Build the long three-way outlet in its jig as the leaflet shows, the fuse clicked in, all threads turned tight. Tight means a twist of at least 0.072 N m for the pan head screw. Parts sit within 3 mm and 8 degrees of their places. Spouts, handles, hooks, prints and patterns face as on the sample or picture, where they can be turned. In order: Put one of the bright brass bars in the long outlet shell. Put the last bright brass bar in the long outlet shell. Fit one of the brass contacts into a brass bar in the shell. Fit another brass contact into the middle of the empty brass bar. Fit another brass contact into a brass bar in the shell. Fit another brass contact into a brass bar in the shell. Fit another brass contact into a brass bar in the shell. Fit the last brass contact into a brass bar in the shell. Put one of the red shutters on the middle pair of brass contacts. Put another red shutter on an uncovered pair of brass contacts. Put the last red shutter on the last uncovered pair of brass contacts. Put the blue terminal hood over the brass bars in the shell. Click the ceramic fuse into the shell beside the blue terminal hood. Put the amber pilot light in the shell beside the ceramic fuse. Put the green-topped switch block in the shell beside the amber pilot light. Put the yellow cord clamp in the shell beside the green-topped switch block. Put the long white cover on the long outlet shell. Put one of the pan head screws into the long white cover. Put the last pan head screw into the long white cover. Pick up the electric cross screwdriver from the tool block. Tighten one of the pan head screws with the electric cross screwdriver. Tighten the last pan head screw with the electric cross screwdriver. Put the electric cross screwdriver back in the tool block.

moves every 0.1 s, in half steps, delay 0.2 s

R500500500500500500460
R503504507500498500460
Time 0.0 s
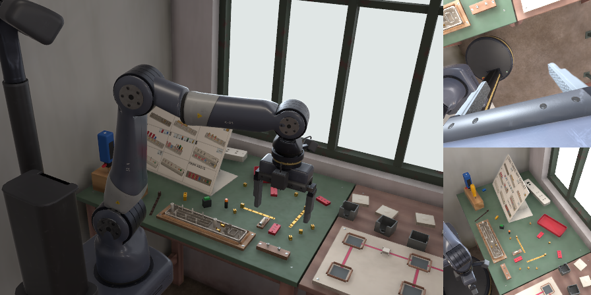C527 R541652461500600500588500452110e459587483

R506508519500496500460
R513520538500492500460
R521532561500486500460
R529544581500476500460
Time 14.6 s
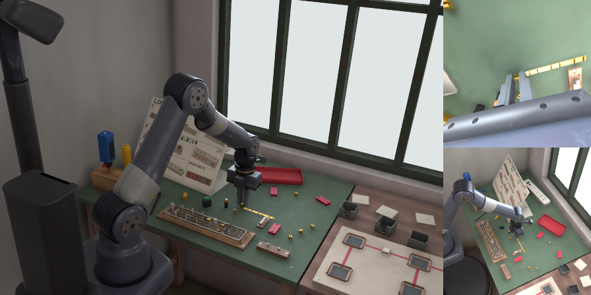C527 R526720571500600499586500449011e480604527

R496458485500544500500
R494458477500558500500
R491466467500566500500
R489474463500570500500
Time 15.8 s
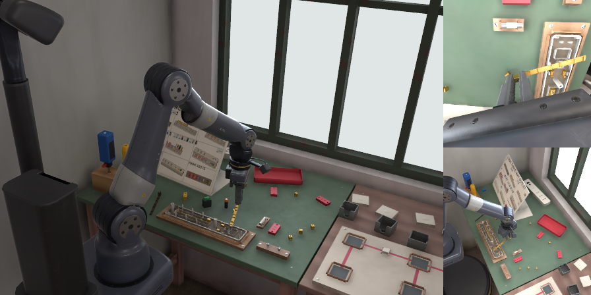C527 R521706554500600499474499404011e470594513

R478494472500570500500
R474496475500570500500
R470496477500570500500
R468494480500570500500
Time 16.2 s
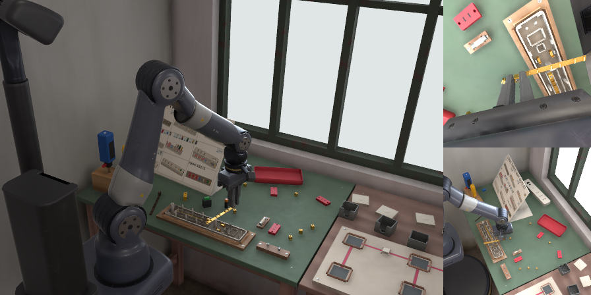C527 R516705548500600500428500431011e466591509

R466494482500570500500
R463494484500570500500
R460496484500572500500
R456496486500572500500
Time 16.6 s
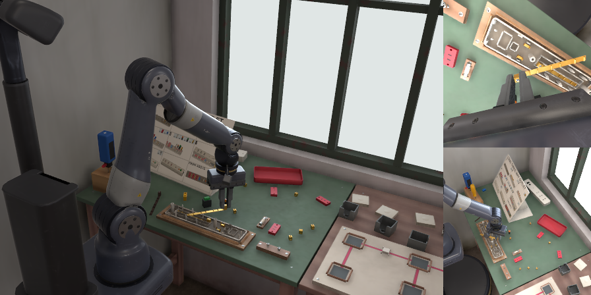C527 R509704543500600500403500476011e461588505

R454500485499570502500
R458506488499562502500
R464512489500550500500
R477514491500532500500
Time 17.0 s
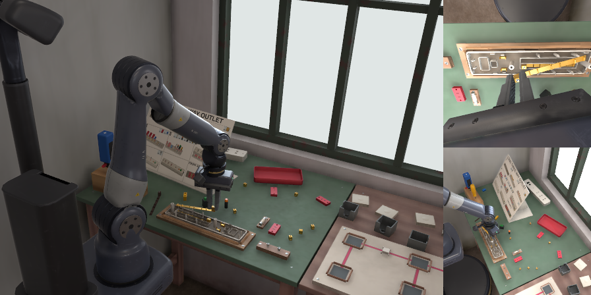C527 R500704540500600499404500529011e454586501

R491512496500518500500
R498508499
R500502500500502500500
hold
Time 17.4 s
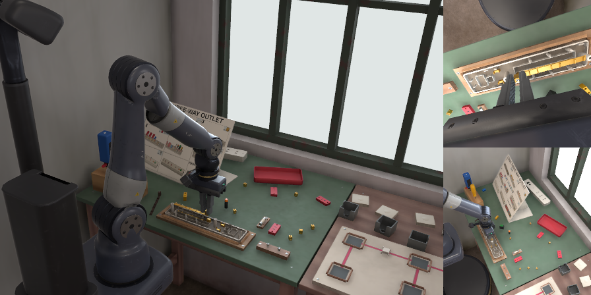C527 R495707539500600499413500549011e453586500

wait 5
R501512498
R501524498
R500530500
R498528499
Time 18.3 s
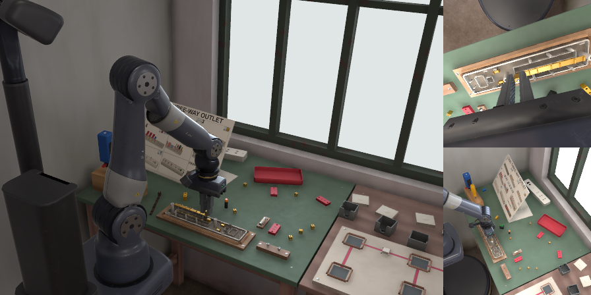C527 R495708539500600499413500549011e453586501

R498524499
R501518498
R501514498
R500510500
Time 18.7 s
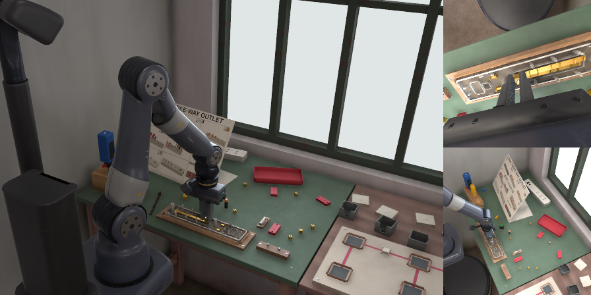C527 R495714539500600499413500549011e458588505

R500508500
hold
hold
R500502500500502500510
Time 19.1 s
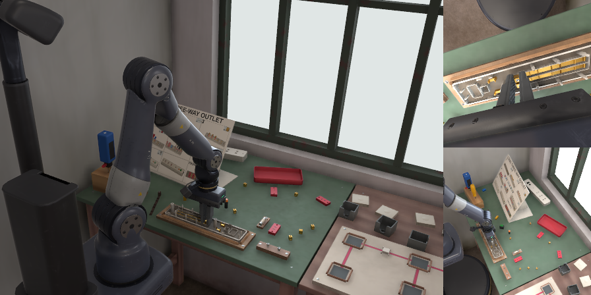C527 R495717539500600499413500549011e459588506

R500502500500502500506
hold
hold
R501498498
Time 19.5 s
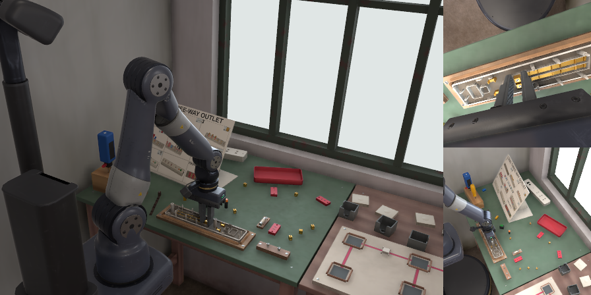C527 R495717539500600499413500549017e460589506

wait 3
R498486499
R500472500500498500500
R503458502500486500500
R509452508500472500512
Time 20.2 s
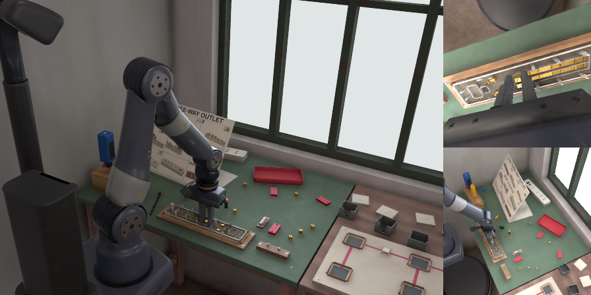C527 R495716539500600499413500549017e459588506

R517464517500452500500
R528480527500436500500
R531494529500430500500
R528500529502426501500
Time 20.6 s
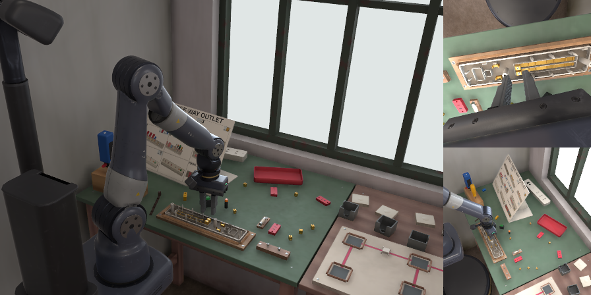C527 R497707541500600499405500530028e454587502

R525504524500426500500
R525506524500426500500
R523506523500428500500
R524506522500428500500
